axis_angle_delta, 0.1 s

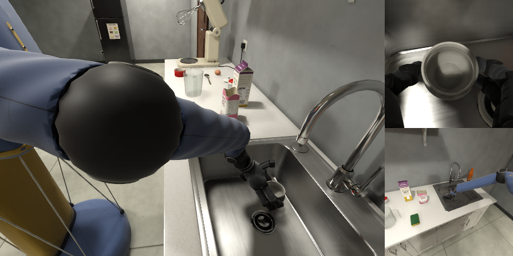R 994 -249 779, 64 -15 -75, -23 -97 -1, 79, tips 0 -52 177, 15 48 178, -15 51 178. Camera 625 -671 1413, 10 81 -57, 99 -12 0

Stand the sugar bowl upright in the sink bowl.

position: 0.0 0.0 0.0; rotation: 0.96 0.24 -0.16 0.2; gripper: 8.4; thumb: 0.0 -0.3 0.0; index: 0.0 0.4 0.0; middle: 0.0 0.4 0.0
